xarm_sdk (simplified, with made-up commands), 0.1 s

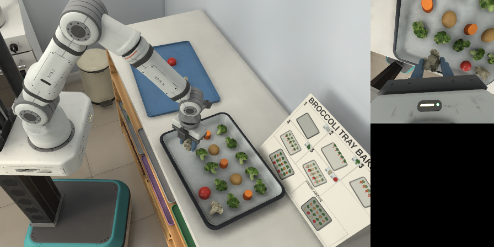R 558 -46 101, 0 1 -100, 79 -61 0, 40. Base. Camera 514 -705 1030, 3 63 -78, 100 0 4
arm.set_servo_cartesian([557.6, -46.1, 100.8, -179.8, -0.5, 52.6])
arm.set_gripper_position(309)
base.move(0.0, 0.0, 0.0)

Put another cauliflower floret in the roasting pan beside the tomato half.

arm.set_servo_cartesian([571.7, -93.7, 92.8, -179.9, 0.0, 52.1])
arm.set_gripper_position(300)
base.move(-0.2, 0.0, 0.0)
